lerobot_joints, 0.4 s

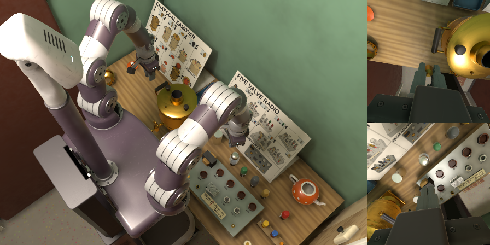R joints -8 21 39 99 1 22 37, 398 -140 259, -1 0 -100, -50 -87 0, 1. L joints 22 2 47 109 -1 20 -21, 327 300 295, 2 1 -100, 1 -100 -1, 15. Torso joints 880. Base. Camera -80 -465 1483, 28 37 -88, 78 -62 -2
{"right_j1.pos": -8.0, "right_j2.pos": 20.6, "right_j3.pos": 39.2, "right_j4.pos": 98.7, "right_j5.pos": 0.5, "right_j6.pos": 22.0, "right_j7.pos": 37.4, "right_grip.pos": 1, "left_j1.pos": 22.3, "left_j2.pos": 2.5, "left_j3.pos": 47.3, "left_j4.pos": 108.5, "left_j5.pos": -0.7, "left_j6.pos": 20.4, "left_j7.pos": -21.3, "left_grip.pos": 16, "t1.pos": 879.7, "forward.pos": 0.0, "left.pos": 0.0, "turn_left.pos": 0.0}

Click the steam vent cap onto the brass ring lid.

{"right_j1.pos": -8.0, "right_j2.pos": 20.7, "right_j3.pos": 39.2, "right_j4.pos": 98.6, "right_j5.pos": 0.6, "right_j6.pos": 21.9, "right_j7.pos": 37.3, "right_grip.pos": 6, "left_j1.pos": 3.8, "left_j2.pos": -3.3, "left_j3.pos": 48.3, "left_j4.pos": 115.9, "left_j5.pos": -0.5, "left_j6.pos": 18.6, "left_j7.pos": -3.1, "left_grip.pos": 0, "t1.pos": 879.7, "forward.pos": 0.0, "left.pos": -0.1, "turn_left.pos": 0.0}
